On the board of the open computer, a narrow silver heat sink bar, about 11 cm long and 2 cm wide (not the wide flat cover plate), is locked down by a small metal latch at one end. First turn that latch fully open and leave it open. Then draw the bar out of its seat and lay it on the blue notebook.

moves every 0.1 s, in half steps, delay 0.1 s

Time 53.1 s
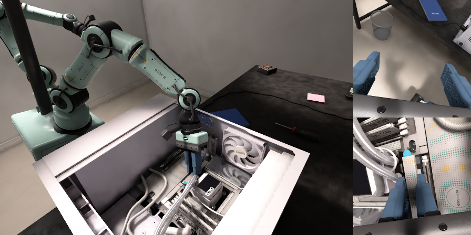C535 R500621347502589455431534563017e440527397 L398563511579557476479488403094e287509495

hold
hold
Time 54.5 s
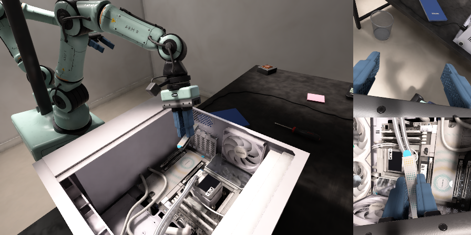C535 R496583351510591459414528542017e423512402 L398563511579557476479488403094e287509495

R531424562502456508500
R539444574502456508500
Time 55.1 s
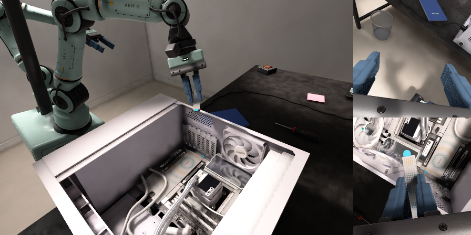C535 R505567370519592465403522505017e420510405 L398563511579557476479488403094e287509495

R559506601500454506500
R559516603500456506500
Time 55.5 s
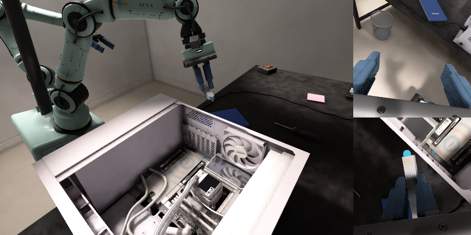C535 R515569388523593471404518479017e426513406 L398563511579557476479488403094e287509495

R555548599500454502500e542530504
R555560597500456502500e544532504
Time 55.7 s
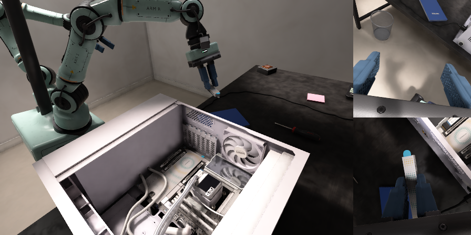C535 R522573399527593475409516463017e431516407 L398563511579557476479488403094e287509495

R553570593500456502500e546536506
R551580589502458502500
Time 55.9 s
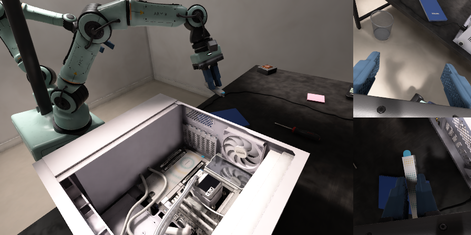C535 R526579407529593479414516451017e435519407 L398563511579557476479488403094e287508495

R547588586502458500500
R543594580500460500500
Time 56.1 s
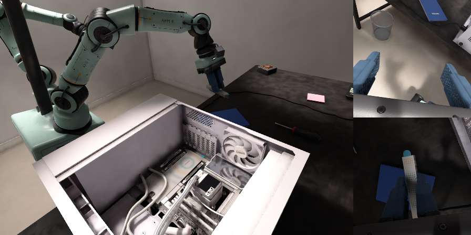C535 R529585413530594482419515443017e438521408 L398563511579557476479488403094e287508495

R541600576500460498500
R537606570500462500500
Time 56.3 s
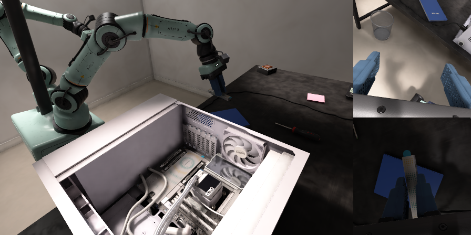C535 R533593420532594486427515434017e442525409 L398563511579557476479488403094e287508495

R535610562500464500500
R529614552500466500500
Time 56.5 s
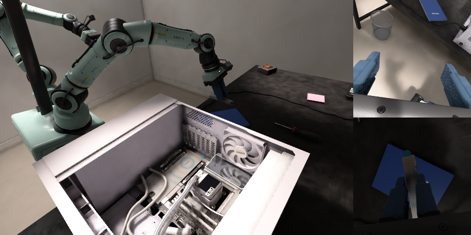C535 R536602426534594489435515426017e446530410 L398563511579557476479488403094e287508495

R522616544502468498500
R514604530502474498500
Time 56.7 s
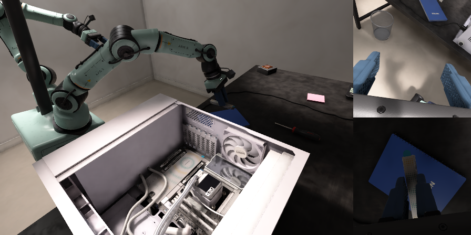C535 R539612430535594493443515419017e450535411 L398563511579557476479488403094e287508495

R508588518500480500500
R504564508500486500500
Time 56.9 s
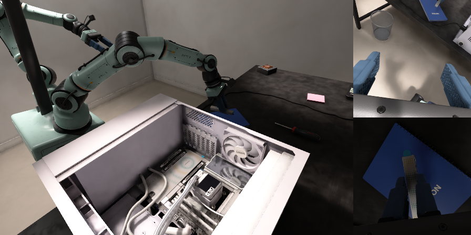C535 R540621433536593496449516415017e453540412 L398563511579557476479488403094e287508495

R502548504500490500500
R500528502
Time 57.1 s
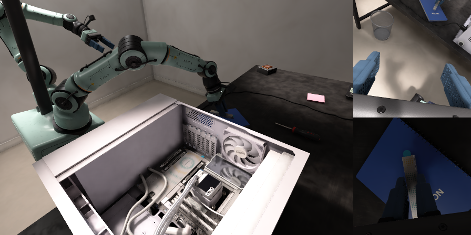C535 R541627433535593497453515413017e454543412 L398563511579557476479488403094e287508495

hold
R500502500
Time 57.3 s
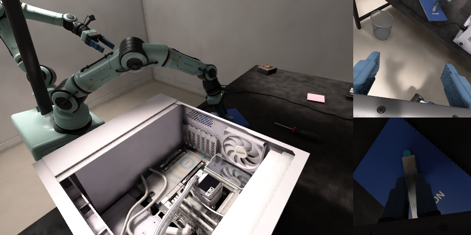C535 R541629434536593498454516412017e455544411 L398563511579557476479488403094e287508495

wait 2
R500502500498500500500
R500506500494500502500
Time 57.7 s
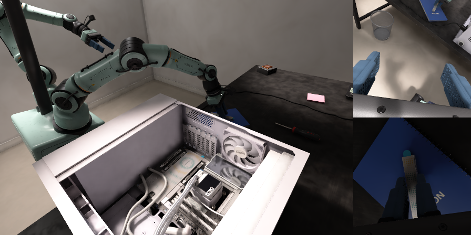C535 R541630434536593498454516412017e455545411 L398563511579557476479488403094e287508495

R500510500
R500512500496500502500
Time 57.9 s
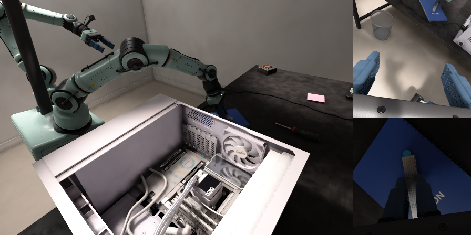C535 R541630434535594496454514412017e455545412 L398563511579557476479488403094e287508495

R500512500
R500510502
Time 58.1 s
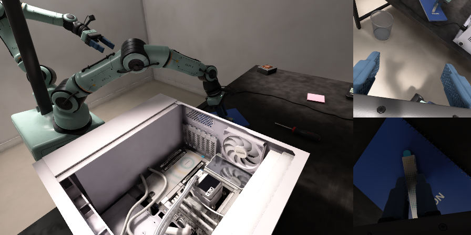C535 R541631433535594495454513412017e456546413 L398563511579557476479488403094e287508495

R500508502
hold
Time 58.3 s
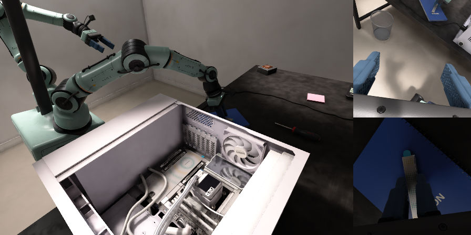C535 R541632434535594495454513412017e456546413 L398563511579557476479488403094e287508495

R500504500
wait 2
R500506500500500502517
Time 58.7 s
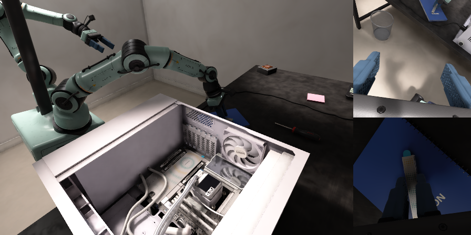C535 R541632434535594495454513412017e456547413 L398563511579557476479488403094e287508495

hold
hold
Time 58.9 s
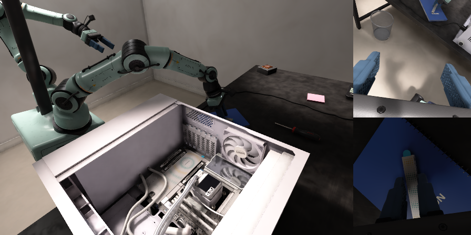C535 R541633434534594495454513412033e456547413 L398563511579557476479488403094e287508495

hold
R496490500500500500506
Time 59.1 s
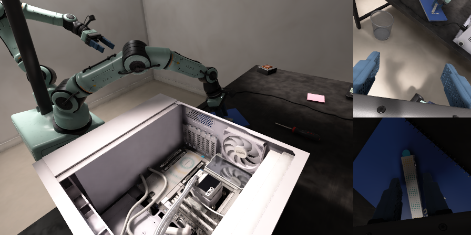C535 R541633434534594495454512412034e457547413 L398563511579557476479488403094e287508495

R492480500
R488462502500500496514
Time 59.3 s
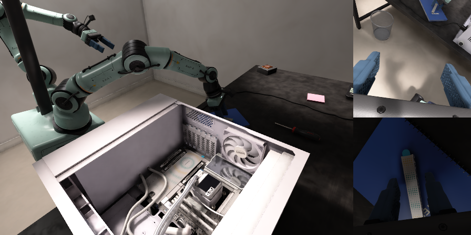C535 R540632434534594495454512412040e456546413 L398563511579557476479488403094e287508495

R484448502500498492500
R482432502502498484514
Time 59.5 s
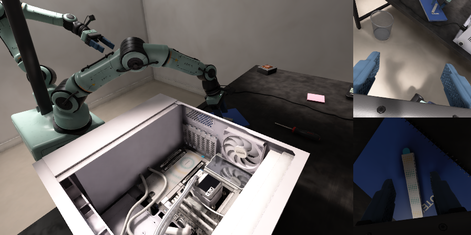C535 R540629434535594495454513412054e455545413 L399563511579557476479488403094e287508495

R480424500506496476500
R482424498508496468509
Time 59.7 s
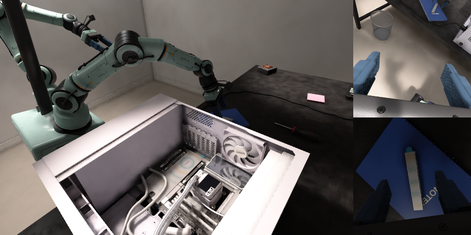C535 R538623434540592496456516412068e452539412 L398563511579557476479488403094e287508495

R484428496508496464500
R486434498508496462508
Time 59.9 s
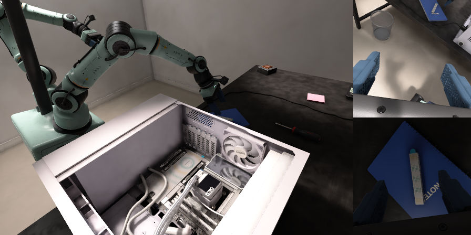C535 R536616434549587499459522412077e447532411 L398563511579557476479488403094e287508495

R488438498508494462500
R490448498508494466506
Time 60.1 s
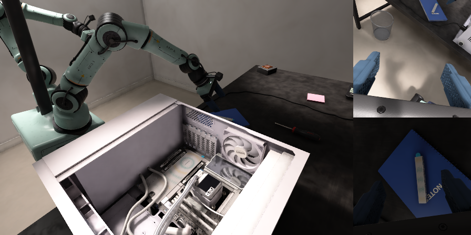C535 R535611434559581501463528412085e442525411 L398563511579557476479488403094e287508495

R492460500506496472500
R494470500506498478500
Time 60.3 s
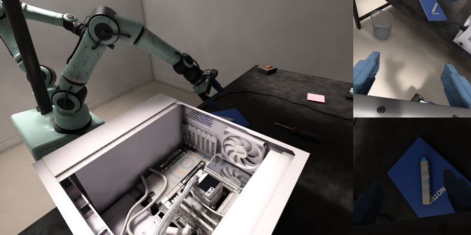C535 R534606433567574504468534412091e437521412 L398563511579557476479488403094e287508495

R496474500504498482500
R494478498504498484503
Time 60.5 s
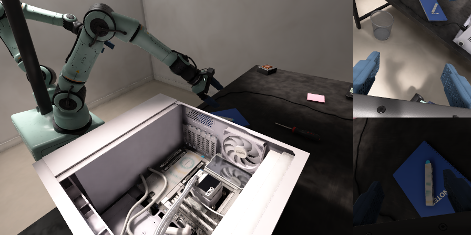C535 R534604433571570506471537412091e435518414 L398563511579557476479488403094e287508495

R496476498504498482500
R496478500506498484500
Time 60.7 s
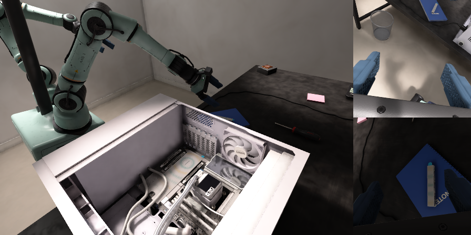C535 R533602433574566507473539412094e433517413 L398563511579557476479488403094e287508495

hold
hold
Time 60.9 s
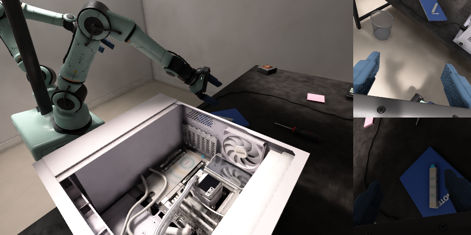C535 R533600433578563508476542413094e432516411 L398563511579557476479488403094e287508495

hold
hold
